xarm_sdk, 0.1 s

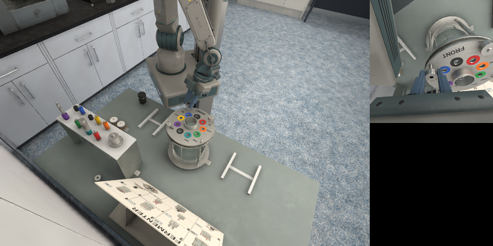R 86 312 253, 39 8 -92, -22 97 -1, 25. Base. Camera 342 852 840, -26 -58 -77, -93 38 3
arm.set_servo_cartesian([86.4, 312.0, 252.8, -179.4, 23.6, -166.9])
arm.set_gripper_position(193)
base.move(0.0, 0.0, 0.0)

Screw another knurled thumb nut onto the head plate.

arm.set_servo_cartesian([87.1, 312.5, 252.3, -179.5, 23.9, -167.0])
arm.set_gripper_position(4)
